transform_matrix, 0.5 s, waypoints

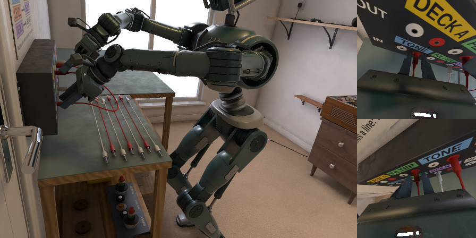R 644 44 221, 71 22 -67, 0 -95 -31, 26. L 649 137 152, 71 -23 -67, -1 -95 31, 25. Base. Camera 647 913 448, -40 -82 -41, -91 39 11
right matrix: 0.704 0.001 0.710 0.644 -0.221 -0.950 0.221 0.044 0.675 -0.313 -0.669 0.221; gripper: 0.026
left matrix: 0.709 -0.009 0.706 0.649 0.215 -0.950 -0.228 0.137 0.672 0.314 -0.671 0.152; gripper: 0.025
base: 0.000 0.000 0.000

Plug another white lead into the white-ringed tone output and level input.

right matrix: 0.716 -0.004 0.698 0.599 -0.220 -0.950 0.220 0.035 0.662 -0.311 -0.682 0.253
left matrix: 0.715 -0.006 0.699 0.578 0.211 -0.952 -0.224 0.156 0.666 0.307 -0.680 0.208
